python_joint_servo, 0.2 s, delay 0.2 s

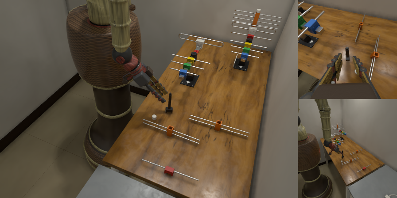R joints 25 26 48 110 -65 -39 -6, 458 -25 109, 43 43 -80, 70 -71 0, 38. Torso joints 373. Base. Camera 1010 -637 851, -53 51 -68, 69 72 0
arm.servo_j([0.434, 0.452, 0.842, 1.917, -1.129, -0.679, -0.111])
arm.gripper.move(0.038)
torso.move(0.373)
base.move(0.000, 0.000, 0.000)

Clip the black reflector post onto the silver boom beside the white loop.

arm.servo_j([0.362, 0.547, 0.873, 1.807, -1.054, -0.690, -0.140])
arm.gripper.move(0.029)
